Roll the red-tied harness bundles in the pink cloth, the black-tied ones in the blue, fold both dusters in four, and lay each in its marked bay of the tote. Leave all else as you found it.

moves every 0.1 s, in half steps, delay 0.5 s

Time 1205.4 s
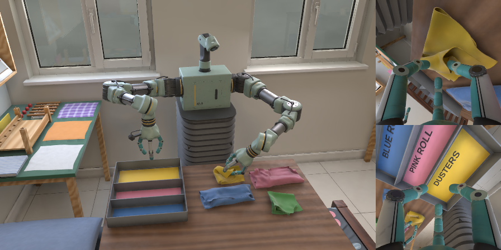C528 R454696555500600500488500599050t500467646i529516647m472517647e407640608 L546732571439576521572564474040t500528647i524486646m476486647e627673611

Lt500495500i496503500m504502500
Lt500495500i496503500m504502500
Lt500495500i496503500m504502500
Lt500495500i496502500m505502500
Lt500495500i496502500m505502500
Lt500495500i496502500m505503500
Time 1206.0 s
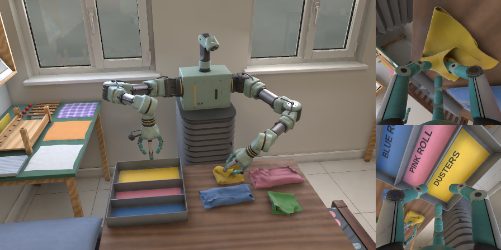C528 R454696555500600500488500599050t500467646i529516647m472517647e407640608 L546732571439576522572564474028t500521647i519489646m481489647e627673611

Lt500495500i496502500m504503500
Lt500495500i496502500m505503500
Lt500495500i496503500m505503500
Lt500495500i496503500m505503500
Lt500494500i495503500m505504500
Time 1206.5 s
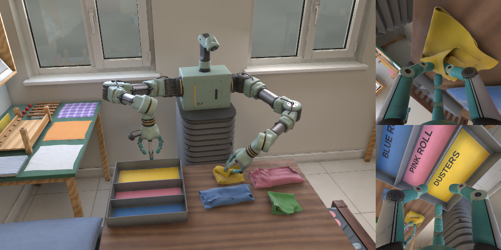C528 R454696555500600500488500599050t500467646i529516647m472517647e407640608 L546732571439576522572564474015t500514647i514492647m487492647e627673611

Lt500494500i495503500m506504499
Lt500496498i494503499m507505498
Lt500498498i493504499m509506498
Lt500494497i496503498m506505497
Lt500489495i492506494m510507493
